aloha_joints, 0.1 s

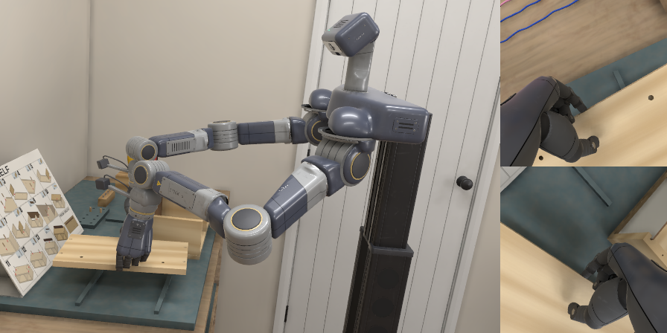R joints -3 80 -84 40 80 -85 127, 598 48 133, -6 62 -79, 8 -78 -62, 24, tips 15 21 125, 14 76 125, 6 44 74, -10 40 66, -21 39 59. L joints 39 66 -77 79 56 -90 135, 580 188 133, 26 -57 -78, 4 -80 59, 23, tips 15 -21 124, 16 -74 126, 6 -44 74, -10 -40 66, -21 -39 59. Torso joints 682. Base. Camera 311 1278 678, -2 -97 -25, -99 -1 10
[0.676, 1.150, -1.337, 1.372, 0.972, -1.563, 2.363, 0.24, 0.015, -0.021, 0.124, 0.016, -0.074, 0.126, 0.006, -0.044, 0.074, -0.010, -0.040, 0.066, -0.021, -0.039, 0.059, -0.057, 1.390, -1.467, 0.697, 1.390, -1.478, 2.221, 0.25, 0.015, 0.021, 0.125, 0.014, 0.076, 0.125, 0.006, 0.044, 0.074, -0.010, 0.040, 0.066, -0.021, 0.039, 0.059, 0.682, 0.000, 0.000, 0.000]

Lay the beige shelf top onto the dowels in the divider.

[0.598, 1.209, -1.296, 1.264, 1.032, -1.538, 2.188, 0.08, 0.015, -0.021, 0.124, 0.017, -0.051, 0.120, 0.006, -0.043, 0.074, -0.010, -0.041, 0.066, -0.021, -0.039, 0.059, -0.045, 1.413, -1.439, 0.723, 1.399, -1.502, 2.352, 0.09, 0.015, 0.021, 0.125, 0.017, 0.052, 0.120, 0.006, 0.044, 0.075, -0.010, 0.040, 0.067, -0.021, 0.039, 0.059, 0.682, 0.000, 0.000, 0.000]
